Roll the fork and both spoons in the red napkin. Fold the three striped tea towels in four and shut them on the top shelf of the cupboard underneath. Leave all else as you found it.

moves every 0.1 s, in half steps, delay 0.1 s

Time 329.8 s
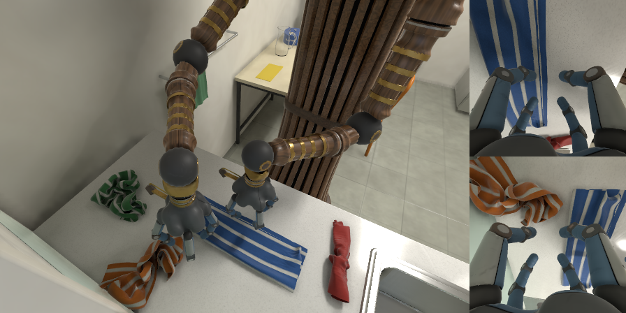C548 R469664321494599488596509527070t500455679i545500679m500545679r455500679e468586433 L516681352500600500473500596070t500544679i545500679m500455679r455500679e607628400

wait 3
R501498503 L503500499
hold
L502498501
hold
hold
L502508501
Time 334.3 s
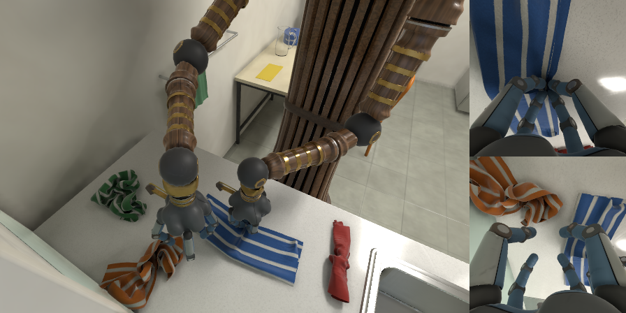C548 R469664321493599488596509527070t500455679i545500679m500545679r455500679e468586434 L513691346500600500473500596011t500515681i520501679m500485680r487500681e605627397

Lt500495498i496499498m500505497r507500497
Lt500493496i492499496m501507495r510501495
hold
hold
Lt500494497
Lr509501496
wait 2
R508502497 L501498503495500502500t500490495i489499494m501512493r515501492
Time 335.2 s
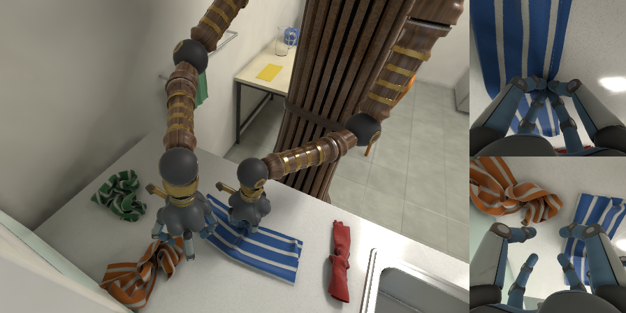C548 R469664321493599488596509527070t500455679i545500679m500545679r455500679e467586434 L513691346500600500473500596006t500514679i518501678m499488679r488499680e605627397

R516508491503500499500 L501494503490500505500t500485492i482499490m501519488r522501487
R527514487 L503488503484500509500t500483490i479499488m501522486r525502484
R534518485505500498500 L505484504481500512500
R537518486505500498500 L504486506478500513500
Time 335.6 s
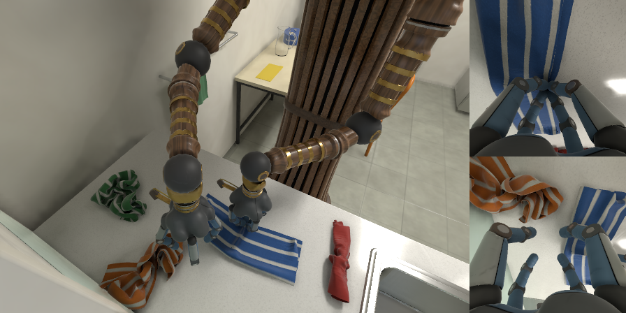C548 R472667319495599490596508527070t500455679i545500679m500545679r455500679e470585431 L513690346495600491473507596004t500512679i513503676m499488679r489498679e607628401

R539518487505500498500 L504492506476500512500
R538520491503500497500 L504496506476500512500i484496490
R539518493503500497500 L502498505477500515500
R538518495503500497500 L502500505477500515500
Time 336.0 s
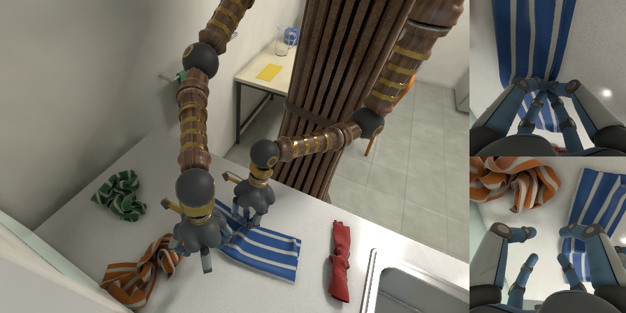C548 R480672316497600494596505527070t500455679i545500679m500545679r455500679e476584424 L513688346486596475471520594004t500512679i513504676m500488679r489498679e615631410

R539520493505500498500 L504500506476500512500
R541520494 L503498508476500512500
R541518494503500499500 L503500508478500513500
R534516496503500497500 L504500506481500512500
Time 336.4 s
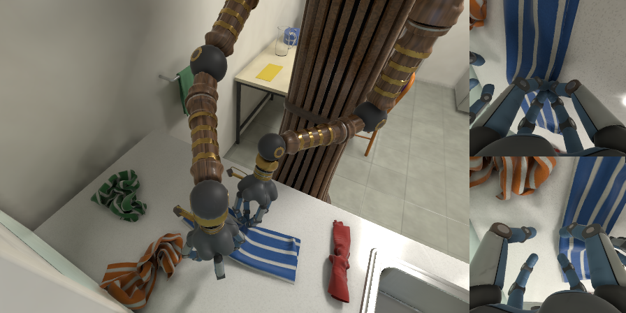C548 R488676314498600497596502527070t500455679i545500679m500545679r455500679e483584419 L513688346478590461469531590004t500512679i513504676m500488679r489498679e622632421

R527512497503500497500 L502500505481500510500
R522508500 L502500505486500508500
R515506501 L500500504492500505500
R507502503500500500500
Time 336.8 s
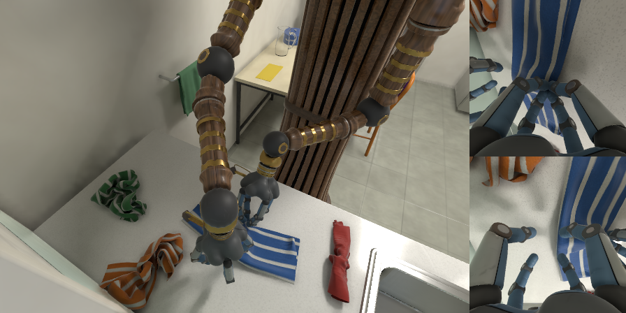C548 R494679313500600500596500527070t500455679i545500679m500545679r455500679e488583415 L514688347472582450467540585004t500512679i513504676m500488679r489498679e627633428

R503500503 L501498503
hold
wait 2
R502504505
R502512507
